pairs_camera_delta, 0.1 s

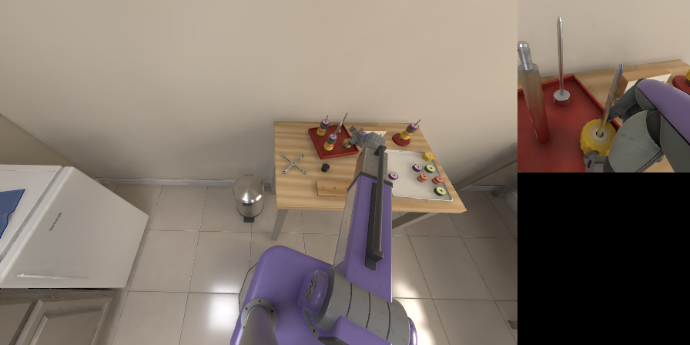R 470 -160 980, -30 19 93, 72 -59 36, 20, tips 15 20 122, 15 77 123, 7 33 76, -8 29 69, -17 31 61. Base. Camera 810, 0 -52 -85

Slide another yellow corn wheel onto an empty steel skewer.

position x=+0 y=-1 z=+0 rotation rx=-0.1 ry=+0.0 rz=+0.0 grip=-15 thumb thumb_x=+0 thumb_y=+2 thumb_z=+0 index index_x=+0 index_y=-2 index_z=+0 middle middle_x=+0 middle_y=+0 middle_z=+1 ring ring_x=+0 ring_y=+0 ring_z=-1 little little_x=+1 little_y=+0 little_z=+1 | base forward=+0 left=+0 turn_left=+0.0
